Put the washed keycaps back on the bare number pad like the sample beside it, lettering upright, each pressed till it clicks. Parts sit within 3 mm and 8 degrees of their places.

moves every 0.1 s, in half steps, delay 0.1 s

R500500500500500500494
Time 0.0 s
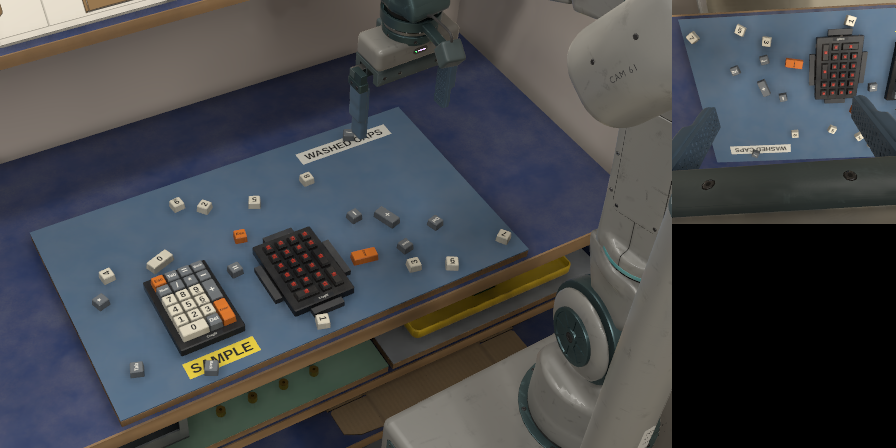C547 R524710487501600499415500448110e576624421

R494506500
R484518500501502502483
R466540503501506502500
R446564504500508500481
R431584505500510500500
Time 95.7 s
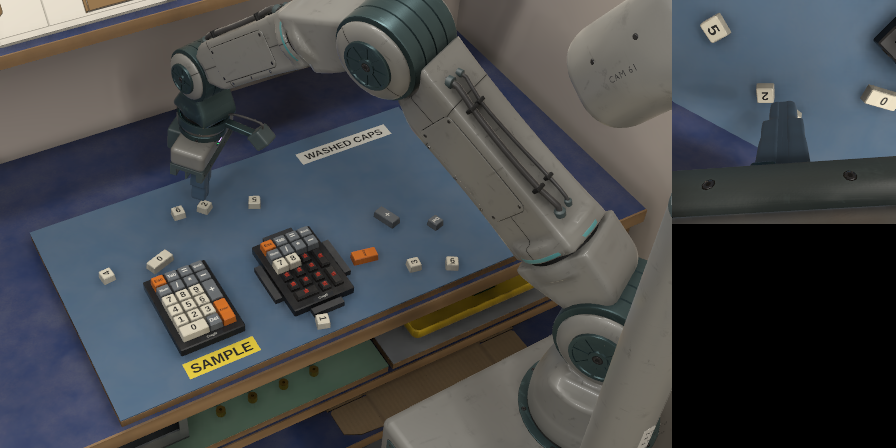C547 R458767509491600503470500405000e518659458

R497500500500494500528
R484510503500458500500
R468518506501420502500
R461522509501400502500
R462516508500402503500
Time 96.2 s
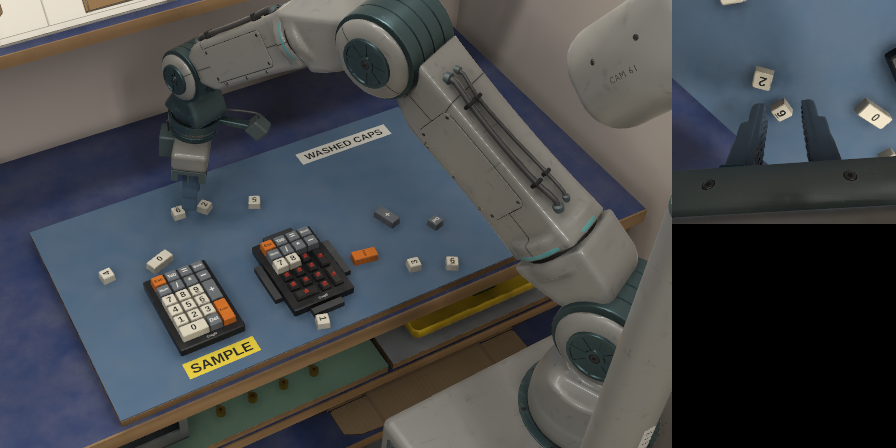C547 R453769510490600499507500400028e518663462

R477510504500438503500
hold
R499500498500496500500
hold
hold
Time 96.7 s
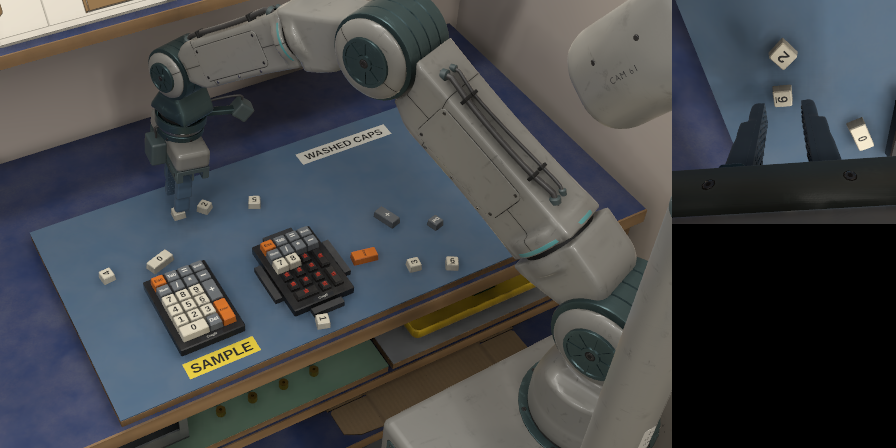C547 R449771510490599495544500410028e518669469

R501514502
R501528502
R501532502
R500524500
R500512500
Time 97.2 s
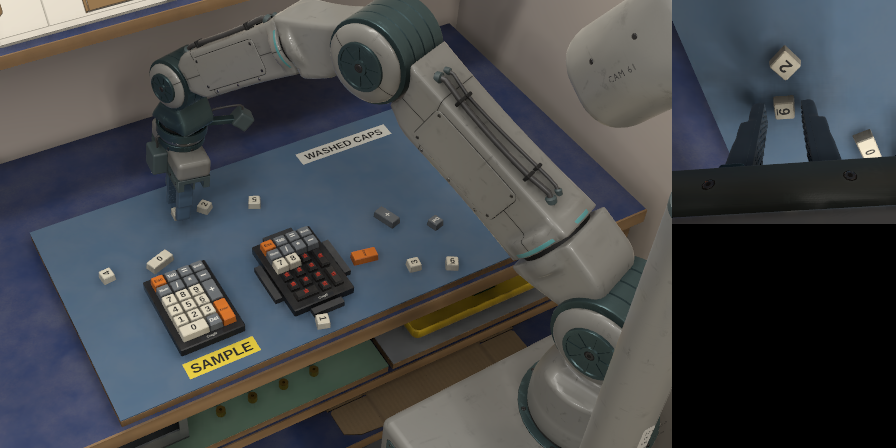C547 R449776511490599495543500410028e517671470

R500504500500500500472
hold
R500500500
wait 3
R501498502
R501482502
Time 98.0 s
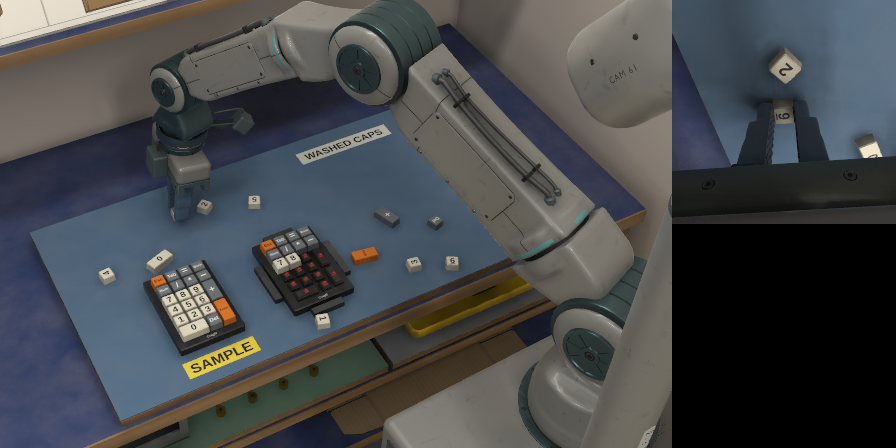C547 R449777511490599495543500410016e516672471

R502466499501502502500
R506458495501514502500
R516462492500532500500
R531470484499560498500
R546478477499586498500
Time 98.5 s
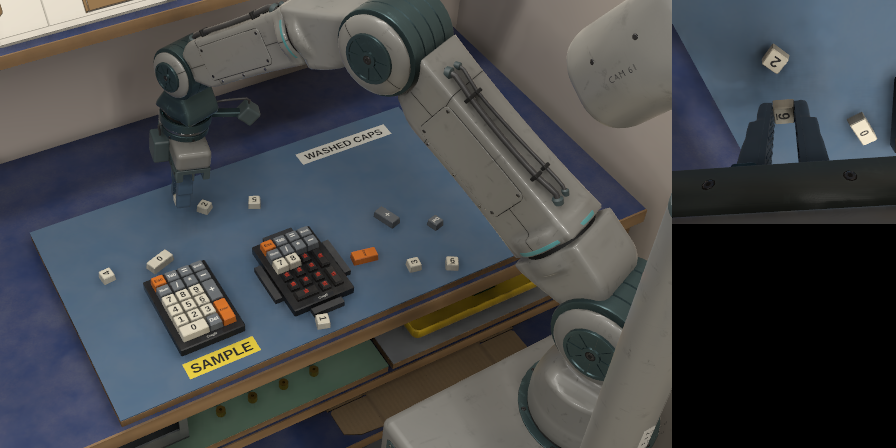C547 R452769510489599497528500404016e519666468

R554486471500604500500e504446434
R557494471498612501500e499454428
R559500471498614501500
R562500471497616500500
R561500470497616500500
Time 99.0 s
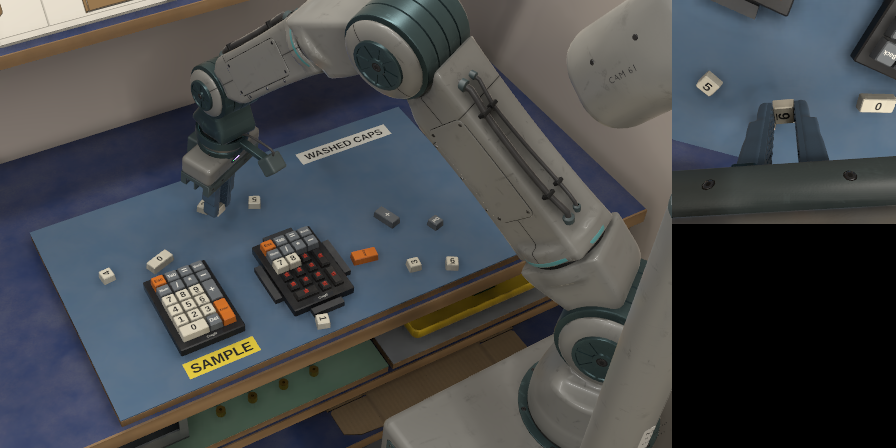C547 R466767503491599507437500422016e520654451

R561500470500616500500
R562502469500614500500
R561500467498614501500
R561500467497616500500e486500439
R561500467497614500500e482504442
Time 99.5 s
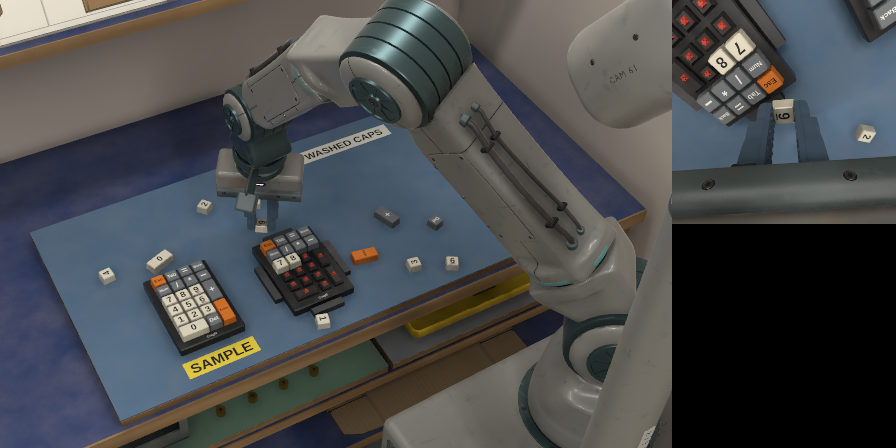C547 R482766494501599511401499516016e518649435

R557502468499610498500e486506449
R552502472499600498500e488506461
R539508478500574500500
R524514485500548500500
R513512494500522500500
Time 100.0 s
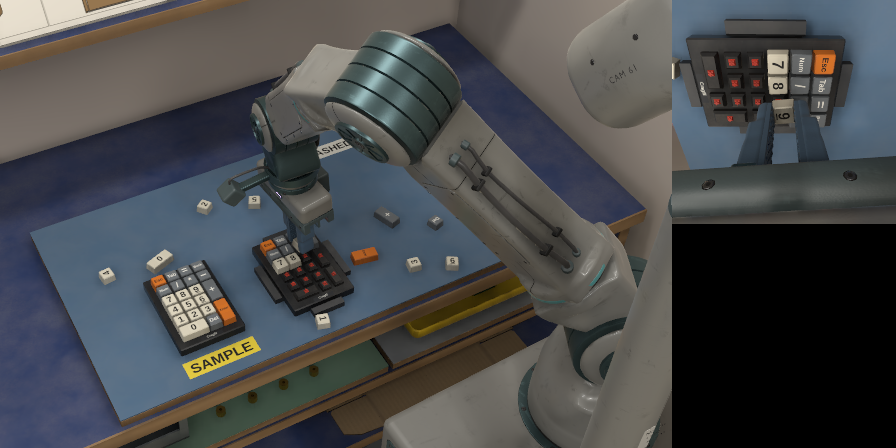C547 R495767487509599506446499584016e515650423

hold
R500498500500500500500
hold
hold
R501508502
